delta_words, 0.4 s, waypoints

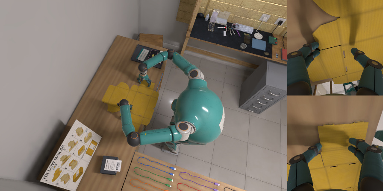R 65 1488 916, 11 99 -6, 94 -12 -33, 70, tips 0 -44 146, 12 43 147, -12 43 147. L -81 1486 615, 6 99 9, 56 -11 82, 83, tips 0 51 145, 12 -49 147, -12 -49 146. Base. Camera 1510, 3 88 47, 100 -4 0

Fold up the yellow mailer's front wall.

R right 16 up 38 near 50 tipaway 2 ccw 1 tipleft 5 open 1t500500500 L right 25 up 13 away 1 tipnear 3 tipleft 2 close 1t500500500i500500500m500500500
